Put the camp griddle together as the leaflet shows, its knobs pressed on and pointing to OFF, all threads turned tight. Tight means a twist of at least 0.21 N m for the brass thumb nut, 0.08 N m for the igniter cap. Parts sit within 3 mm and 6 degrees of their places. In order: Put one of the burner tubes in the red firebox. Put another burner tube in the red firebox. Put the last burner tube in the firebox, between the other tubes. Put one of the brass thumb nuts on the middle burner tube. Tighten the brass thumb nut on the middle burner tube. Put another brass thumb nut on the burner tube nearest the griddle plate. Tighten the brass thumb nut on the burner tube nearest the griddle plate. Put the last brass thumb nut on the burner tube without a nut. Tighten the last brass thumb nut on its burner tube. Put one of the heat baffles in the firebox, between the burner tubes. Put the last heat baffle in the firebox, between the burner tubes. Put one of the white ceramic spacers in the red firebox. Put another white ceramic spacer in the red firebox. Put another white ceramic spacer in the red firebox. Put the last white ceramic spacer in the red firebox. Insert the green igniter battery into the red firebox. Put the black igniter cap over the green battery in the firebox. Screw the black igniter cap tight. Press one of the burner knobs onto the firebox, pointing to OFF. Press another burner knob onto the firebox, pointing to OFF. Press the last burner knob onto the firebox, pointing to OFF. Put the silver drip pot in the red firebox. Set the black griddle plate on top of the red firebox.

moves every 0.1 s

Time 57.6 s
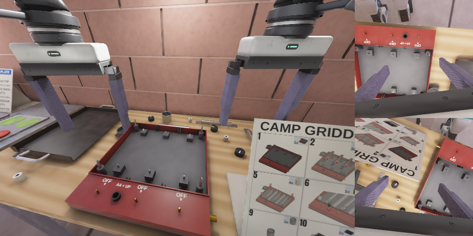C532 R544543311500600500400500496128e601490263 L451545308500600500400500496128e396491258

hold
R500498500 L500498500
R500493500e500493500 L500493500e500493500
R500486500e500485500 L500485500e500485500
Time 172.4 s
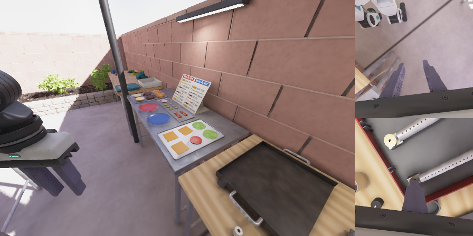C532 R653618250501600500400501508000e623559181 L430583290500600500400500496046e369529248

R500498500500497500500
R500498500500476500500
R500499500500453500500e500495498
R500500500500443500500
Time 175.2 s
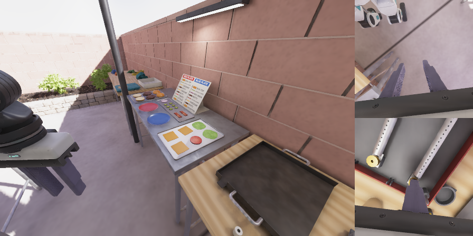C532 R652617250500600501417500556000e624547180 L430583290500600500400500496046e369529248

R500506500500492500500
R500504500500523500500e500502500
R500504500500547500500e500503500
R500504500500558500500e500505501
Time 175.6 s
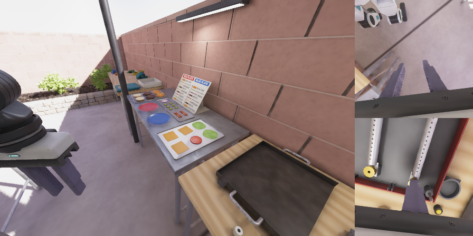C532 R653617250501600500447500585000e624547180 L430583290500600500400500496046e369529248

R500504500500561501500e500503500
R500504500500561501500e500503500
R500504500500560500500e499505499
R500504500500560500500e499504499
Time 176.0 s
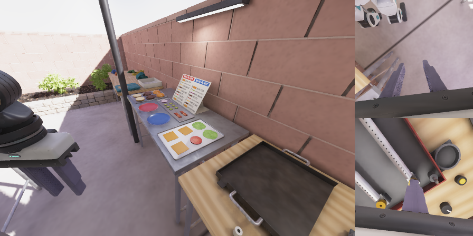C532 R653618250501600500533500594000e624549181 L430583290500600500400500496046e369530248

R500504499501561500500e499505500
R500504499501561500500e499505500
R500504500500560500500e499502498
R500504500500560500500e500505501
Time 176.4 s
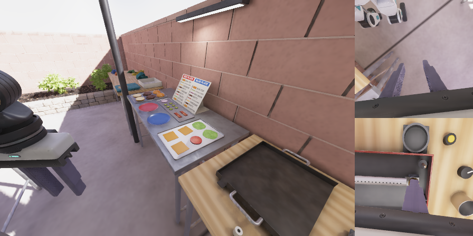C532 R653618250501600500594499533000e624550180 L430583290500600500400500496046e369529248

R500504500500560501500e499506499
R500504500501561501500e499504499
R500504500500561500500e499504499
R500504500500560500500e499506500
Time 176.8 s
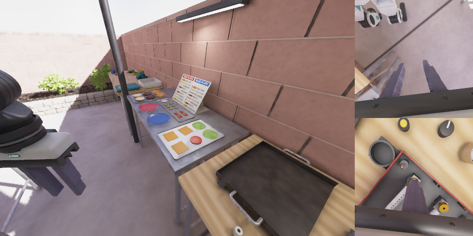C532 R653618250500600500585500447000e624552181 L430583290500600500400500496046e369529248

R500504500500560500500e499504499
R500504500500561500500e499505499
R500504500500561500500e499507500
R500504500501560500500e498507499
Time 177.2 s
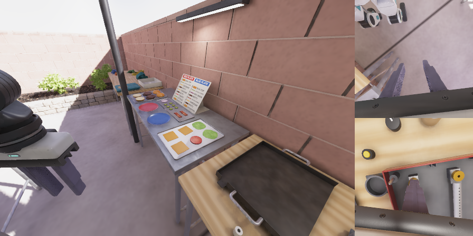C532 R653618250500600500511500401000e623554181 L430583290500600500400500496046e369529248

R500504500501560500500e498506499
R500504500500561500500e499506500
R500504500500561500500e499507501
R500504500500560500500e499507501
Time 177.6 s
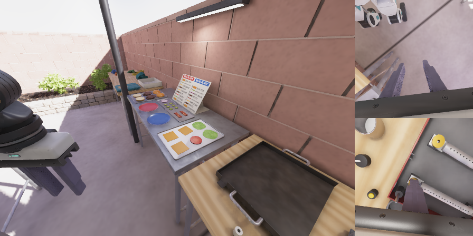C532 R653618250501600500429501429000e623557181 L430583290500600500400500496046e369529248

R500504500500560500500e499507501
R500504500500560501500e499508501
R500504500501556500500e498508500
R500504500500536500500
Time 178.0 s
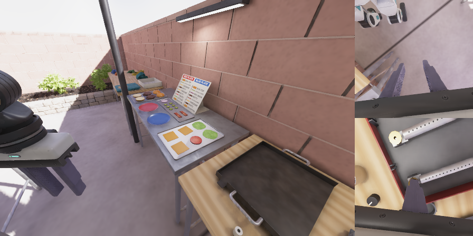C532 R653618250501600500400501503000e623560181 L430583290500600500400500496046e369529248

R500504500500514500500
hold
hold
R500501500
R500498500500497500500
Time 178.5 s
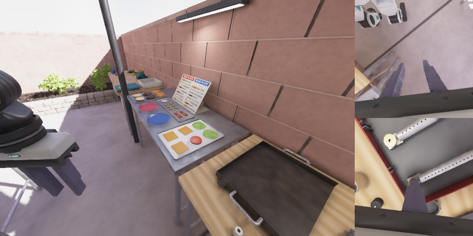C532 R652618250501600500400501508000e622560181 L430583290500600500400500496046e369529248

R500498500500476500500
R500499500500453500500e501495500
R500500500500443500500
R500500500500441500500e500496499
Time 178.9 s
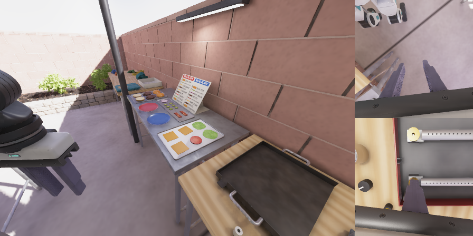C532 R652617250500600500412500452000e623557181 L430583290500600500400500496046e369529248

R500500500500441500500
R500500500500441500500e501494500
R500500500500441499500e500496499
R501500500500441499500
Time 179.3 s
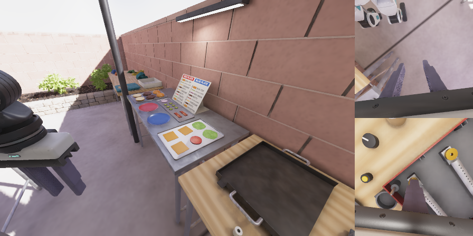C532 R652617250500600500483500402000e623555181 L430583290500600500400500496046e369529248

R501500500500441500500e501495500
R500500500500441500500
R499500500500441500500e500498500
R500500500500441500500
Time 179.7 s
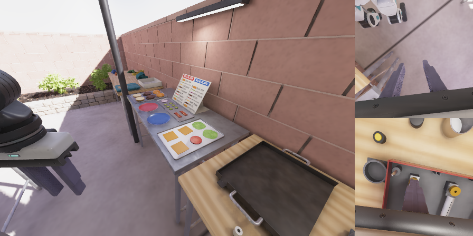C532 R652617250500600500566500425000e623553180 L430583290500600500400500496046e369529248

R500500500500441500500e500496499
R500500500500441499500
R500500500500441499500e500498500
R500500500499441500500
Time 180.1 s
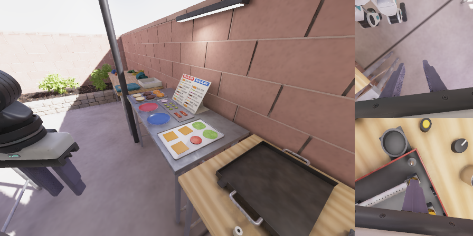C532 R652617250501600501600499504000e623551180 L430583290500600500400500496046e369529248

R500500500499441500500e501497501
R500500500500441500500
R500500500500441500500e500499500
R500500500500441500500
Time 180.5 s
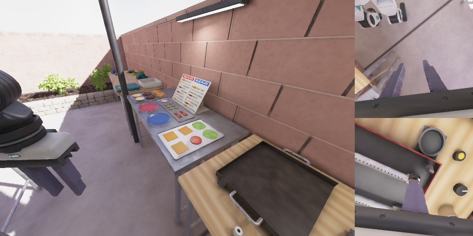C532 R652617250501600500559499581000e623550180 L430583290500600500400500496046e369529248

R500500500500441500500e500498500
R500500500499441500500
R500501500499441500500e501498501
R500500500500441500500
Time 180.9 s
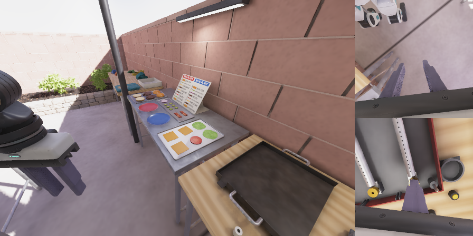C532 R652617250500600500474500597000e624548180 L430583290500600500400500496046e369529248

R500500500500441500500e500499500
R500500500500445500500
R500503500500465500500
R500505500500492499500
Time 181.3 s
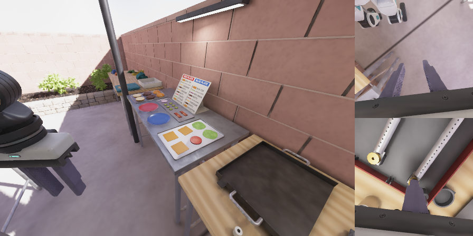C532 R652618250500600501416500554000e624547180 L430583290500600500400500496046e369529248

R500504500500523500500e500503500
R500504500500547500500e500507501
R500504500500558500500e500507501
R500504500500561500500e500503500
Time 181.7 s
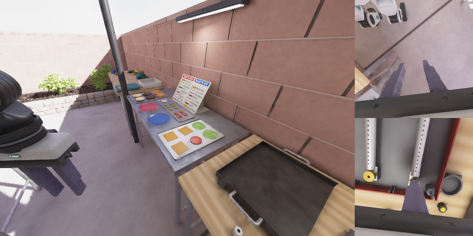C532 R653618250501600500457500590000e624549180 L430583290500600500400500496046e369529248

R500504500501561501500e499503499
R500504500501560501500e499503499
R500504500500560500500e499505499
R500504500500561500500e499505499
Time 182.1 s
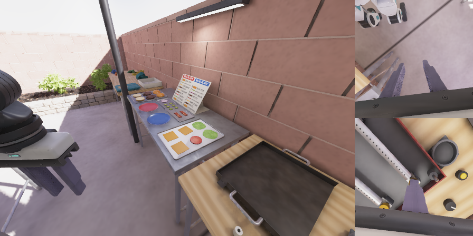C532 R653618250500600500544500590000e624550181 L430583290500600500400500496046e369529248

R500504500500561500500e499504499
R500504500500560500500e499505499
R500504500501560500500e499505500
R500504500501561500500e499506500
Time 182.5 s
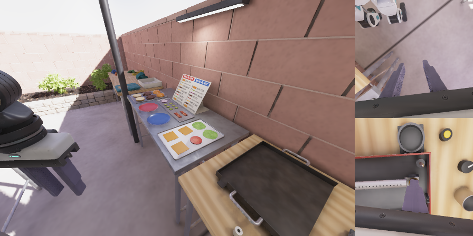C532 R653618250501600500598499522000e624552180 L430583290500600500400500496046e369529248

R500504500500561500500e499505499
R500504500500560500500e499504499
R500504500501560500500e498507499
R500504500501560500500e498508499
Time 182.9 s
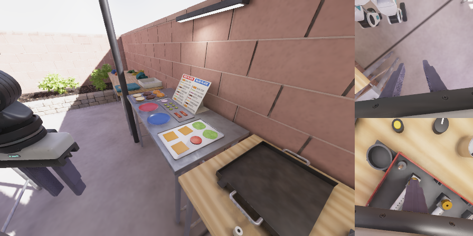C532 R653618250501600500578500438000e623554181 L430583290500600500400500496046e369529248

R500504500500560500500e499507500
R500504500500561500500e499504499
R500504500500561500500e499506500
R500504500500560500500e499507500
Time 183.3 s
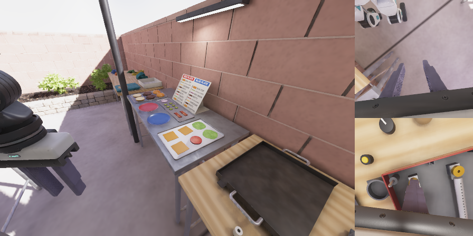C532 R653618250501600500500500400000e623556181 L430583290500600500400500496046e369529248

R500504500501560500500e498506499
R500504500501561500500e498507500
R500504500500561501500e499508501
R500504500500560501500e499508501
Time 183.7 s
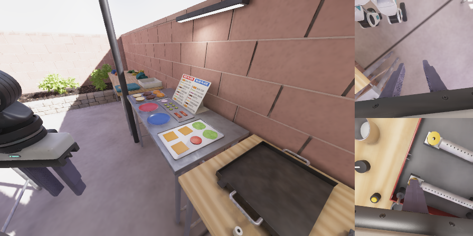C532 R653618250500600500422501438000e623559181 L430583290500600500400500496046e369529248

R500504500500560500500e498509500
R500504500500557500500e498508500
R501504501500536500500e499505500
R501504501500513500500
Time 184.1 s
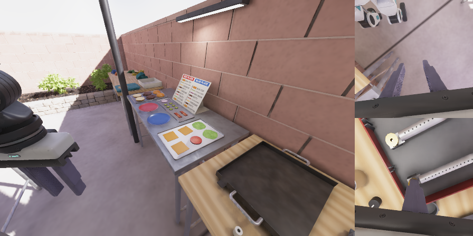C532 R652618250500600500400500506000e623561182 L430583290500600500400500496046e369529249

hold
hold
R501501501
R501498501500498500500
R501498501500479500500
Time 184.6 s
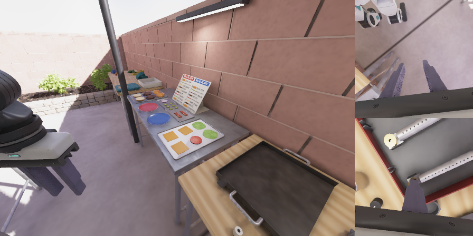C532 R652618250500600500400500506000e622561182 L430583290500600500400500496046e368529248

R500499500500458500500e501485496
R500500500500449500500
R500500500500448500500
R500500500501447500500e500495499
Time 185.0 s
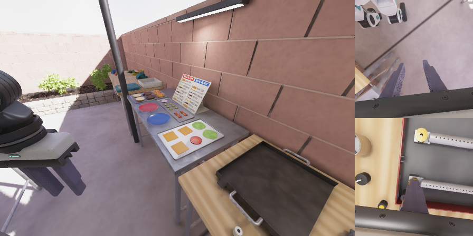C532 R652618250500600500420500441000e623555181 L430583290500600500400500496046e369529248

R500499500501447500500
R500500500500447499500e500496499
R500500500500447499500
R500500500500447500500e500496499
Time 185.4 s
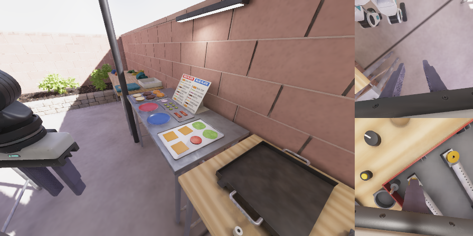C532 R652617250501600500487500401000e623553180 L430583290500600500400500496046e369529248

R500500500500447500500e500499500
R500500500500447500500
R500500500500447500500e500496499
R500500500500447500500
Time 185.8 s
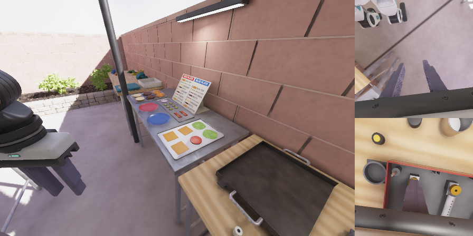C532 R652617250500600500563500422000e623551180 L430583290500600500400500496046e369529248

R500500500500447500500e500499500
R500500500500447499500
R500501500500451499500e500498500
R500503500500470500500
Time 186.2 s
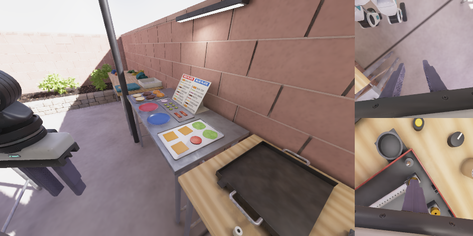C532 R652617250501600501599499489000e623550180 L430583290500600500400500496046e369529248

R500505500500492500500
R500504500500514500500
R500504500500531501500e500502500
R500504501500538501500e500506501
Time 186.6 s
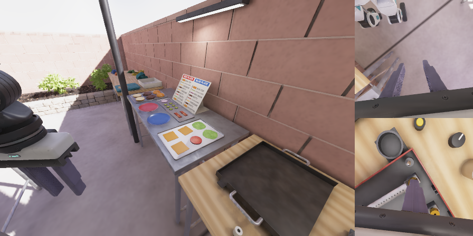C532 R653618250500600500597500476000e624550180 L430583290500600500400500496046e369529248

R499504501500536500500
R499504502500523500500
hold
R500504502501503500500
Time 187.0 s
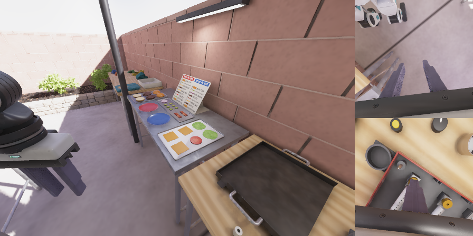C532 R653618250500600500583499445000e624551181 L430583290500600500400500496046e369529249

hold
hold
R500501502500500500537
R500498502
